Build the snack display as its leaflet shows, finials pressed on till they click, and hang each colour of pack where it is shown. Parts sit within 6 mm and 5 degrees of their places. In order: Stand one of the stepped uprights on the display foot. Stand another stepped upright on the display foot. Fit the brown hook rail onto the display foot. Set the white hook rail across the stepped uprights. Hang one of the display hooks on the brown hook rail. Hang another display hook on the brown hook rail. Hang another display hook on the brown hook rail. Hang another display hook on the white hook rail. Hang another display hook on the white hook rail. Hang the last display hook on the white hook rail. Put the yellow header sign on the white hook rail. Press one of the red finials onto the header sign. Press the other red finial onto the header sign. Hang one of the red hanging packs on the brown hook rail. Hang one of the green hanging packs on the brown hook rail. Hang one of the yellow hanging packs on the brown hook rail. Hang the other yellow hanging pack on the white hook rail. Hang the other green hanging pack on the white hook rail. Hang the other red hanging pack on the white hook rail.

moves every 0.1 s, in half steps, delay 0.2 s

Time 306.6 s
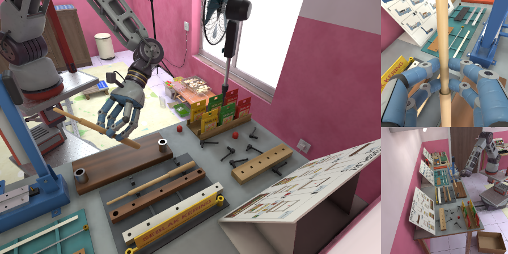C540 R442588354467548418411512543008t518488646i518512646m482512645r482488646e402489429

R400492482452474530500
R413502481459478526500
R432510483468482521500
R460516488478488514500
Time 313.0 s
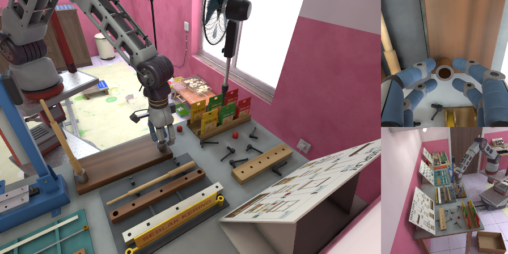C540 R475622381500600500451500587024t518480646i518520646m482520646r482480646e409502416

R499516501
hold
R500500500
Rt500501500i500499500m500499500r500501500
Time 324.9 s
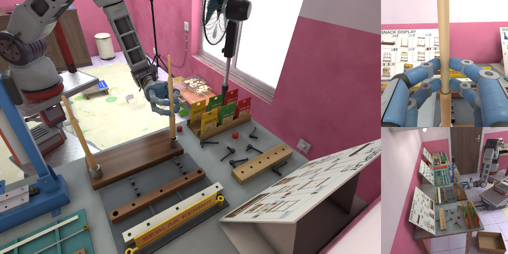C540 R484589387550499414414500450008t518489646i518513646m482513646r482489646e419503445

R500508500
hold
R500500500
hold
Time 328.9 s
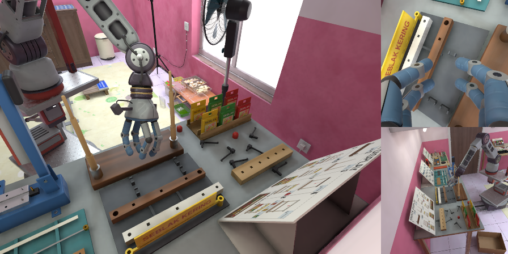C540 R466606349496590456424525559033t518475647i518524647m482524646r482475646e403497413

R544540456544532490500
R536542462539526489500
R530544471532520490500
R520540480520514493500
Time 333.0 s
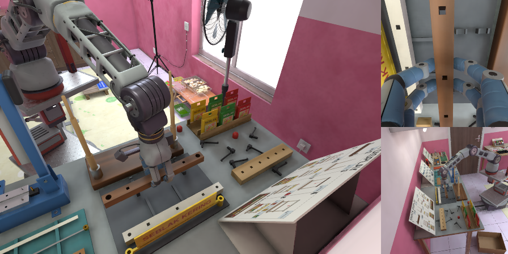C540 R476610341501600499448501585020t519482646i518518646m482518646r482482646e406514397

R477376534
R475376535
R475376535
R474378534
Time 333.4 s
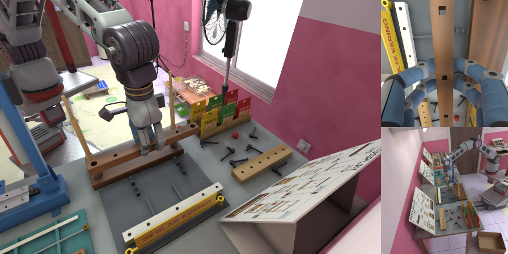C540 R471585348501600500448501586020t519482646i518518646m482518646r482482646e398499405

R474380537
R471384539500502500500
R465400548
R460420552
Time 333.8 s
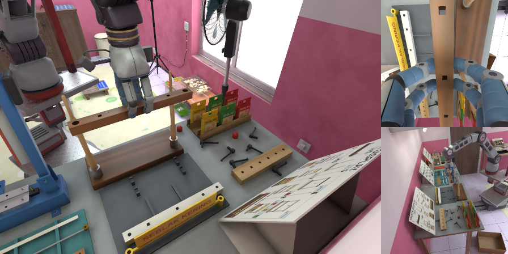C540 R466561356501600500449501586020t519482646i518518646m482518646r482482646e390487413

R462452553
R465480548
R474506534
R482516522
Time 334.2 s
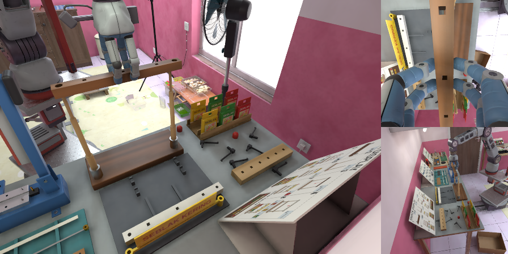C540 R458550366501600499449501586020t519482646i518518646m482518646r482482646e381477421

R492516509
hold
hold
hold
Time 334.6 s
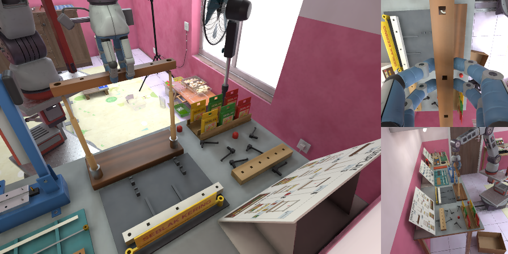C540 R455552369501600500449501586020t519482646i518518646m482518646r482482646e379475423

R500512500
R500530500500502500500
R500556500
R500572500
R500572500
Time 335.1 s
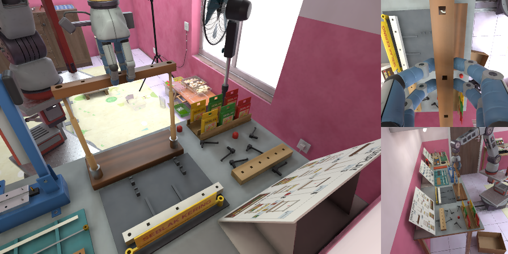C540 R456556369501600500450501586020t519482646i518518646m482518646r482482646e380476423

R500560500
R500540500
R499526501
hold
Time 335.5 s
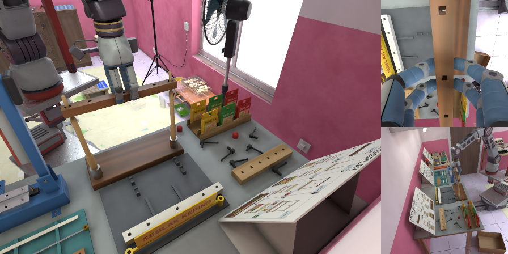C540 R456570369501600500450501587020t519482646i518518646m482518646r482482646e382478421

hold
hold
R500528500
R500560500
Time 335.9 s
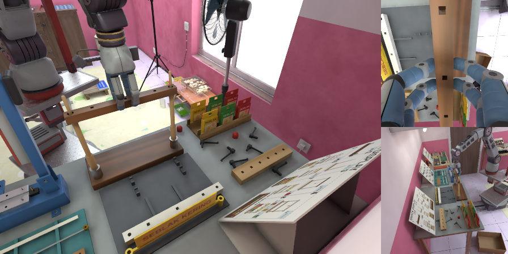C540 R455572369501600500450501587020t519482646i518518646m482518646r482482646e382478421

R501588499
R500594500
R500600500
R499596501
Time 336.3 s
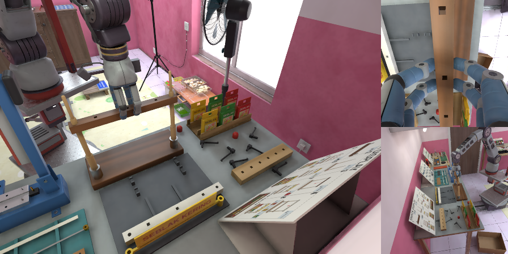C540 R456584369501600500450501587020t519482646i518518646m482518646r482482646e387482418

R500576500
R500550500
R500524500
R500508500
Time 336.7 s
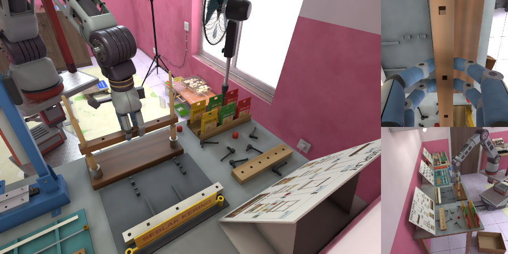C540 R456602368501600500450501587020t519482646i518518646m482518646r482482646e392487414

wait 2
Rt500509496i501486495m501487495r501513495
Rt500499500i500499500m500499500r500501500
R500498500i500501500m500501500r500499500
hold
R500496500t500500499i500501500m500501500
R500494500t500499500r500499500
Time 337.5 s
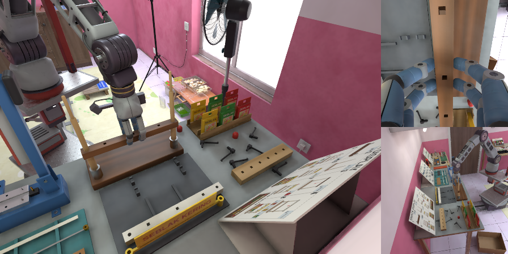C540 R456603369501600500450501587024t519480646i518520647m482521646r482480647e392487414

R503478497499500499500t500495500i500505500m500504500r500495500
R509462495496500498500t500494501i500506500m500506500r500493500
R519448486492500497500i500505500m500505500r500495500
R533450474489500494500t500498500i500502500m500502500
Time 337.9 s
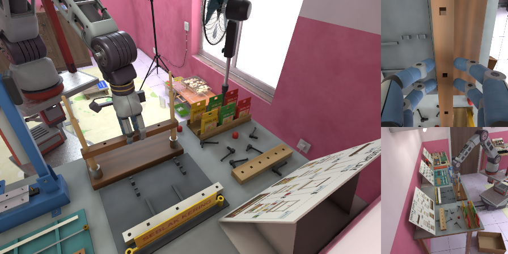C540 R456599368502600498450502587032t519476646i518524647m482524646r482476647e391486415

R546466456484498491500
R559490442479498489500
R562526431478500487500
R560552423477500486500
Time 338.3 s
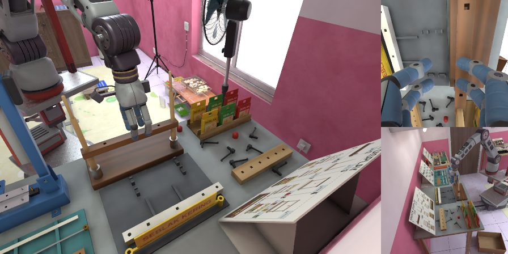C540 R465592360507599488450514585036t519474647i518526647m482526646r482474647e392487415

R557572420477500486500
R556582418477498486500
R554586420477498486500
R550586423477498486500
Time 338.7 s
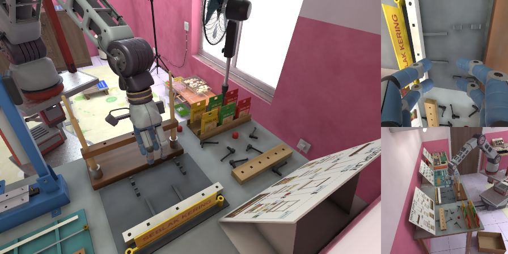C540 R477605344516595473452531582036t519474647i518526647m482526646r482474647e401498408

R543578434480500486500
R537570445484500488500
R526554460488500492500
R519542473
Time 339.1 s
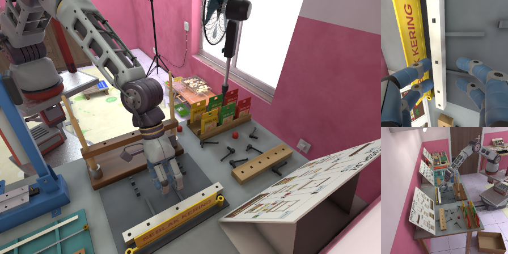C540 R486620330523589461455545577036t519474647i518526647m482526646r482474647e408513401

R508524485496500498500
hold
hold
hold
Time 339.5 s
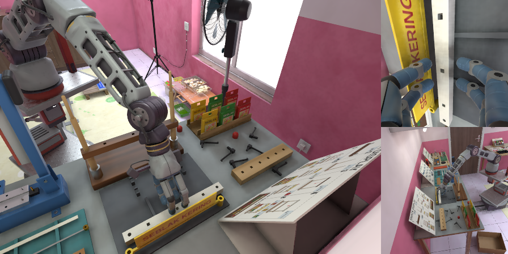C540 R489626326525587458455548575036t519474647i518526647m482526646r482474647e410518399

hold
R503508495501500499500
R506516489503498500500
R508522488504498502500
R508520491504500502500
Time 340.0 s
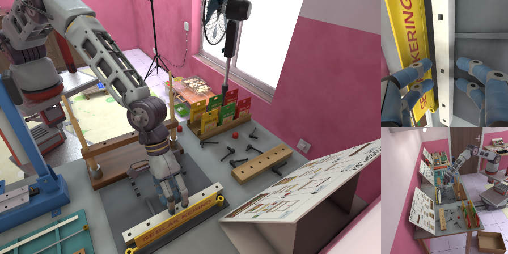C540 R489627325525588459455548575036t519474647i518526647m482526646r482474647e410520398

R505516493504500502500
R502514496505500503500
R499508501
R498502507504500502500
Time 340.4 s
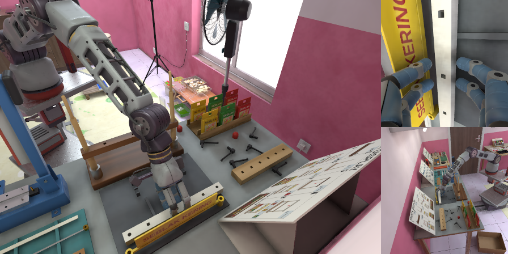C540 R490630324524589462454545577036t519474647i518526647m482526646r482474647e412525396

R492500512505500503500
R491500516508500506500
R488500519514500509500
R489498518519500512500
